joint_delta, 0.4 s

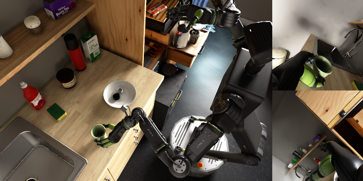R joints 125 19 -64 114 -130 81 -19, 383 100 510, 41 91 -4, 91 -41 5, 96, tips 15 -12 123, 21 106 124, 4 106 125, -13 107 122, -28 104 102. L joints 33 67 -35 105 2 -89 158, 531 556 71, 84 32 -43, 35 -94 -1, 59, tips 15 -10 124, 20 -84 125, 4 -84 125, -12 -82 121, -28 -81 109. Torso joints 379. Camera 194 767 990, 28 -48 -83, -86 -50 0

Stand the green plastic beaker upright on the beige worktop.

R500500500499500500500500 L498497499498497500501504t501503500i500497500m500497500r500497500l500497500
